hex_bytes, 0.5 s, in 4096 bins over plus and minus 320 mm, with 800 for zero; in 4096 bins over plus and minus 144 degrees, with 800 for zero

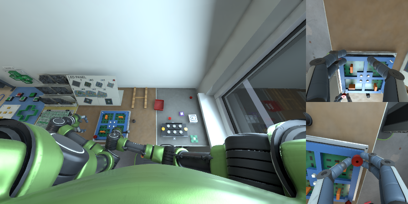R -247 844 164, 0 100 0, 25 0 -97, 19, tips 0 -20 145, 12 16 146, -12 16 146. L -527 778 234, -1 100 0, 9 0 100, 49, tips 0 33 145, 12 -33 147, -12 -33 146. Base. Head 0 60. Camera 1756, 0 87 50, 100 0 0

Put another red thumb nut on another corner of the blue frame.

7FF8028468007FA81CF858008008008008008008008008008008008008008008009B6800800800800800800800800800800800800800800
